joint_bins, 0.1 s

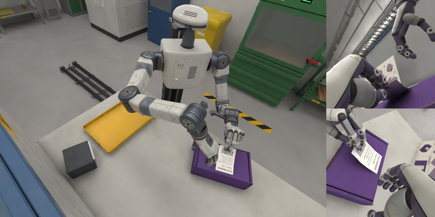R joints 91 21 -66 70 86 -84 -8, 641 -53 1047, -8 -11 -99, 56 82 -14, 52, tips 15 13 124, 21 80 125, 4 80 126, -13 81 121, -28 83 109. L joints 18 15 -16 119 16 -31 10, 615 92 1006, 80 -39 -46, -44 15 -88, 0, tips 14 -40 124, 23 -50 125, 5 -51 125, -10 -43 56, -22 -42 51. Torso joints 621. Base. Camera 925 -302 1663, -65 15 -74, 14 99 8

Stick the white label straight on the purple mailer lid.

128 128 128 128 128 128 128 136 128 128 128 128 128 128 128 128 128 128 128 128 128 128 128 127 129 128 129 128 126 128 0 128 128 128 128 128 128 128 128 128 128 128 128 128 128 128 128 128 128 128
